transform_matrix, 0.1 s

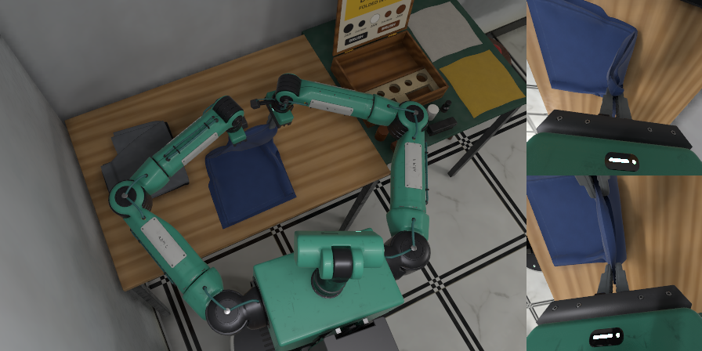R 641 -68 182, 7 19 -98, 99 11 9, 7. L 626 59 183, 10 -13 -99, 99 10 9, 7. Base. Camera -106 251 1559, 38 -15 -91, -32 -95 3
right matrix: -0.126 0.990 0.068 0.641 0.976 0.111 0.190 -0.068 0.180 0.090 -0.980 0.182; gripper: 0.007
left matrix: -0.091 0.991 0.100 0.626 0.987 0.104 -0.125 0.059 -0.134 0.087 -0.987 0.183; gripper: 0.007
base: 0.000 0.000 0.000

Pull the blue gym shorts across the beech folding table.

right matrix: -0.125 0.990 0.068 0.641 0.976 0.111 0.187 -0.069 0.177 0.089 -0.980 0.183
left matrix: -0.092 0.991 0.100 0.625 0.987 0.104 -0.121 0.060 -0.130 0.087 -0.988 0.183; gripper: 0.005
base: -0.009 -0.001 0.001
